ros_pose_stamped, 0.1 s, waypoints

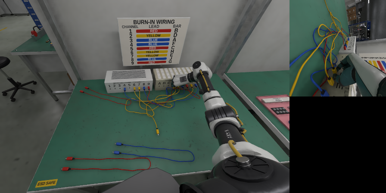R 575 -511 875, 58 -13 -80, 22 97 0, 0, tips 16 36 124, 16 58 125, 7 45 63, -10 43 56, -22 42 51. Base. Head -25 44. Camera 86 -40 1435, 62 -30 -73, -42 -91 2
pose: {position: {x: 0.5746, y: -0.5110, z: 0.8753}, orientation: {x: 0.107, y: 0.943, z: -0.035, w: 0.314}}
gripper: {position: 0.0002}
thumb: {thumb_x: 0.0162, thumb_y: 0.0361, thumb_z: 0.1237}
index: {index_x: 0.0161, index_y: 0.0576, index_z: 0.1254}
middle: {middle_x: 0.0067, middle_y: 0.0449, middle_z: 0.0628}
ring: {ring_x: -0.0101, ring_y: 0.0429, ring_z: 0.0561}
little: {little_x: -0.0218, little_y: 0.0417, little_z: 0.0510}
base: {forward: 0.0000, left: 0.0000, turn_left: 0.000}
head: {pan: -0.437, tilt: 0.769}

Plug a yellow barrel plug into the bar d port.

pose: {position: {x: 0.5784, y: -0.5127, z: 0.8757}, orientation: {x: 0.090, y: 0.944, z: -0.030, w: 0.317}}
gripper: {position: 0.0004}
thumb: {thumb_x: 0.0190, thumb_y: 0.0681, thumb_z: 0.1077}
index: {index_x: 0.0227, index_y: 0.0251, index_z: 0.1077}
middle: {middle_x: 0.0065, middle_y: 0.0450, middle_z: 0.0630}
ring: {ring_x: -0.0106, ring_y: 0.0424, ring_z: 0.0558}
little: {little_x: -0.0212, little_y: 0.0410, little_z: 0.0513}
base: {forward: 0.0001, left: -0.0003, turn_left: 0.000}
head: {pan: -0.419, tilt: 0.768}
